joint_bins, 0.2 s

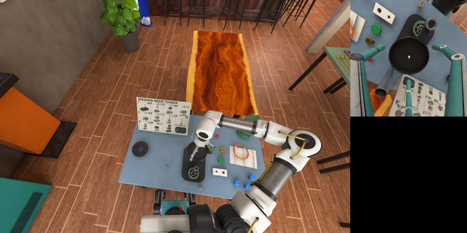R joints 121 49 -120 119 -80 74 160, 416 -158 210, 0 0 -100, 12 99 0, 149, tips 0 -81 199, 70 41 200, -70 41 199. Torso joints 303. Base. Camera 110 -9 1114, 53 0 -85, -2 -100 0

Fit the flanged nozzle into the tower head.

128 128 128 128 128 128 128 218 128 128 128 128 128 128 128 128 128 128 128 128 128
